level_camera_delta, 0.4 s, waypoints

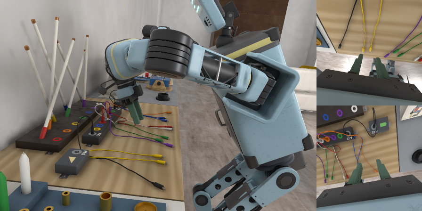R -66 172 1330, -10 100 0, 6 1 100, 42. L -46 276 781, 40 91 -8, 19 0 98, 37. Base. Camera 421, 2 27 96, 100 -9 0

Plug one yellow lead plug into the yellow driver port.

R500500500 L565541460489505450503 B500500500
